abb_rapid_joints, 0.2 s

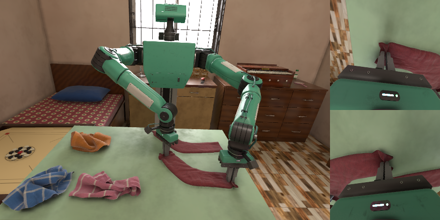R joints 95 9 -123 82 -79 59 -57, 611 -5 794, 1 1 -100, -82 -57 -1, 2. L joints 77 26 -91 54 84 -77 29, 763 251 795, 1 0 -100, 0 -100 0, 5. Torso joints 604. Base. Camera 1306 -35 1320, -92 2 -40, 0 100 4
T_ROB_R: MoveAbsJ [95.3,9.1,-122.8,81.7,-79.5,58.8,-56.6], vmax, fine, tool0;
T_ROB_R: g_MoveTo 2.3;
T_ROB_L: MoveAbsJ [77.4,25.8,-90.9,53.9,84.0,-77.4,28.6], vmax, fine, tool0;
T_ROB_L: g_MoveTo 5.3;
Set_torso [603.7];
Set_base [0.0,0.0,0.0];

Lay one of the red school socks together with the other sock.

T_ROB_R: MoveAbsJ [95.1,9.1,-122.9,81.5,-79.5,58.7,-56.7], vmax, fine, tool0;
T_ROB_R: g_MoveTo 1.5;
T_ROB_L: MoveAbsJ [77.3,25.7,-90.9,53.6,84.1,-77.2,28.4], vmax, fine, tool0;
T_ROB_L: g_MoveTo 3.5;
Set_base [0.1,-0.1,0.0];
